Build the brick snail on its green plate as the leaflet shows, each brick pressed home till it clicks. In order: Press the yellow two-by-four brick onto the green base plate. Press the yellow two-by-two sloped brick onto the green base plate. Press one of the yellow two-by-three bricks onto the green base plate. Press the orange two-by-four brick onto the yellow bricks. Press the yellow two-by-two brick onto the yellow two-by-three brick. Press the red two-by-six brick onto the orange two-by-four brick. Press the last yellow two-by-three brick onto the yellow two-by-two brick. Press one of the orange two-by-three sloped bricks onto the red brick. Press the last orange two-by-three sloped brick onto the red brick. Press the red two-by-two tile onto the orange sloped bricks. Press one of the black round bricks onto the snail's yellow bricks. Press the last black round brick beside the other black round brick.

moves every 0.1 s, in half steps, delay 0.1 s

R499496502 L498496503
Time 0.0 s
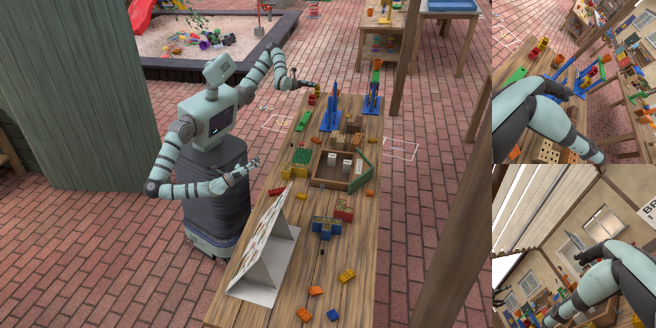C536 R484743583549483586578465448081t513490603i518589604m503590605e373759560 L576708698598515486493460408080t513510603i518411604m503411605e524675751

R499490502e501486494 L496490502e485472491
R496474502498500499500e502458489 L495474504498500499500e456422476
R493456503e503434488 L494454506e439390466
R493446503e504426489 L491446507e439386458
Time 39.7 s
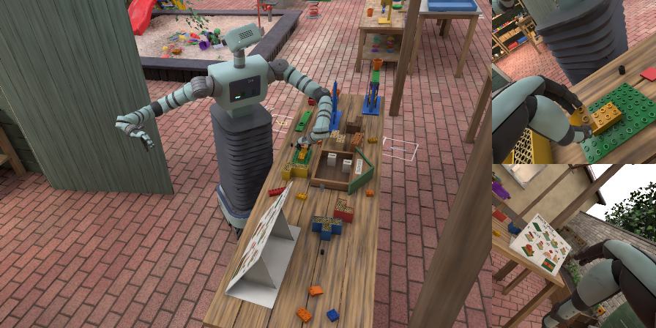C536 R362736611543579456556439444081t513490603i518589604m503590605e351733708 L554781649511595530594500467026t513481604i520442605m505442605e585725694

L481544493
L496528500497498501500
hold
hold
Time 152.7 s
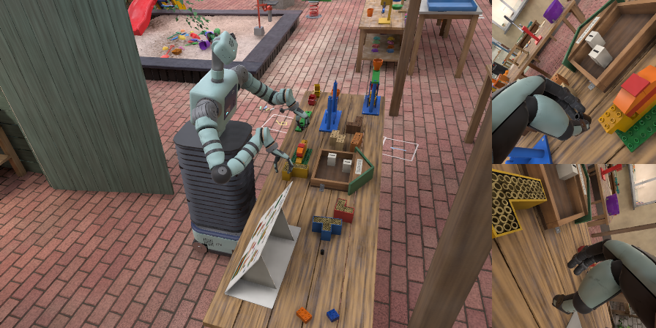C536 R524770594494591459599500486042t513512604i520567605m505567605e452745563 L560767683502600500407502536009t513472604i520451605m505450605e521755758

L497518501
L497504501
L497500501500500500500
Lt500494498i500503499m500503498
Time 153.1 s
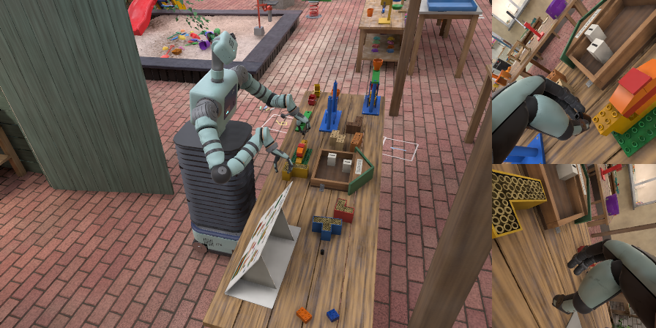C536 R524770594494591459599500486042t513512604i520567605m505567605e452745563 L560771683503600499406503535008t513472604i520451605m505450605e520756759

L497510501
L496530502502500497500
L496536502503500495500
L496528502
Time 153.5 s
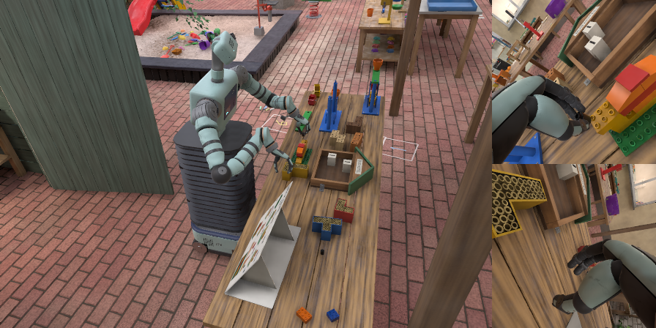C536 R524770594494591459599500486042t513512604i520567605m505567605e452745563 L560776683504600501406504535009t513472604i520451605m505450605e518757760

L497518501
L499510502
L499506502
hold
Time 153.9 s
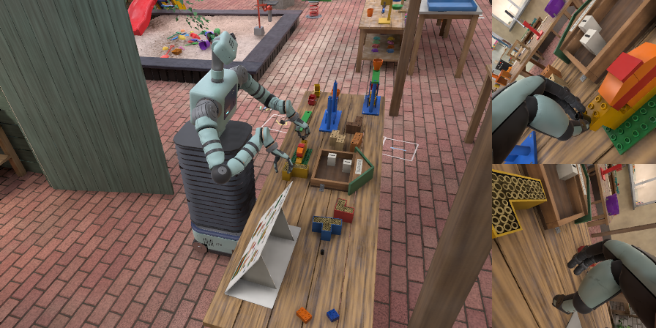C536 R524770594494591459599500486042t513512604i520567605m505567605e452745563 L560780683505600501406504535009t513472604i520451605m505450605e517758760

hold
L497496501497500498500t500492498i499504499m500504499
L498494499494500499500
L500496500
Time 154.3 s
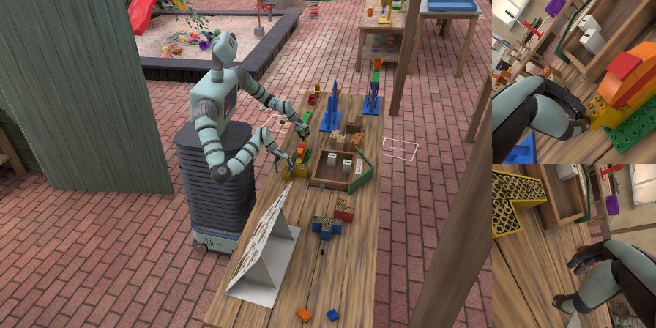C536 R524770594494591459599500486042t513512604i520567605m505567605e452745563 L560780683505600499406505534009t513472604i520451605m505450605e516758761

L499500502
hold
hold
L497504501t501492497
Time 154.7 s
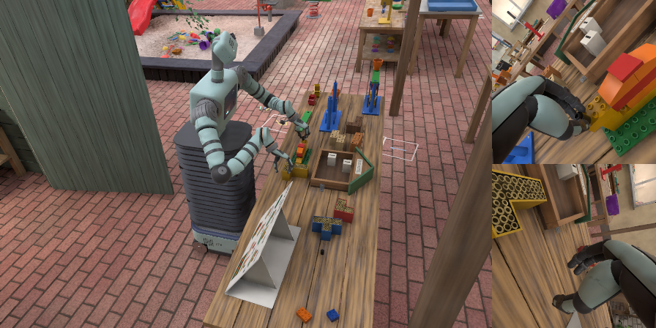C536 R524770594494591459599500486042t513512604i520567605m505567605e452745563 L560780683505600498406505534009t513472604i520451605m505450605e516758761

L497506501
L497506501t501491497i499505498m500505498
L499504502
hold
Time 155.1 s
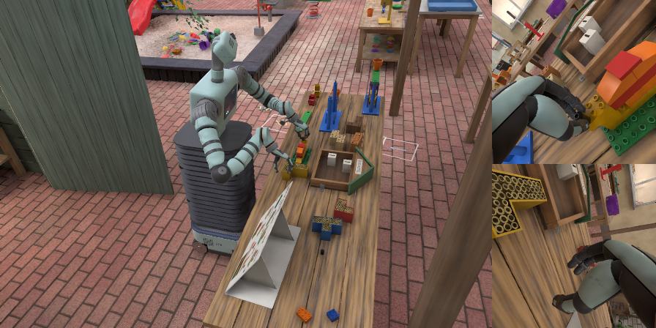C536 R524770594494591459599500486042t513512604i520567605m505567605e452745563 L560781683505600498406506534008t513472604i520451605m505450605e515758762

L498502499
hold
L497502501
Lt501493498i499504499m500504499
